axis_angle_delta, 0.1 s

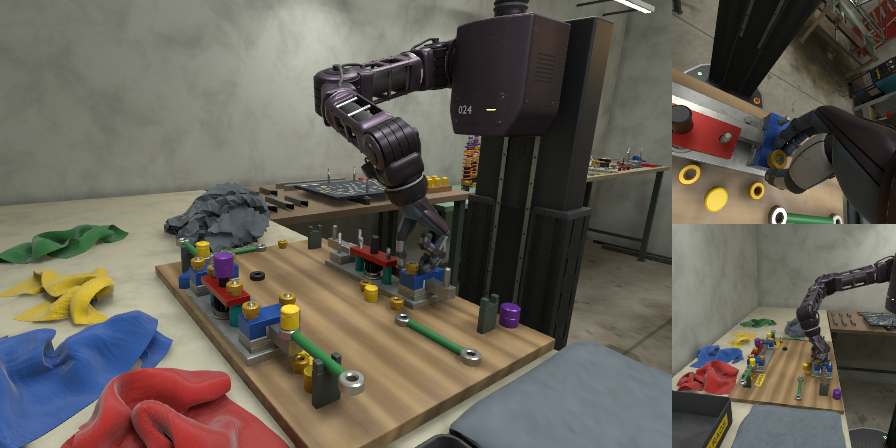R 389 99 89, 20 -7 -98, -92 34 -21, 23, tips 12 21 104, 20 57 105, 5 56 104, -8 35 49, -19 35 44. Base. Camera 879 545 319, -58 -78 -25, -81 59 3

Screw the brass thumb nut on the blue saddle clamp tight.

position: 0.0 0.0 0.0; rotation: 0.00 0.00 1.00 29.0; gripper: 2.4; thumb: 0.0 0.0 0.0; index: 0.0 0.1 0.0; middle: 0.1 0.1 0.1; ring: 0.0 -0.1 0.5; little: 0.1 -0.1 0.4
base: 0.0 0.0 0.0
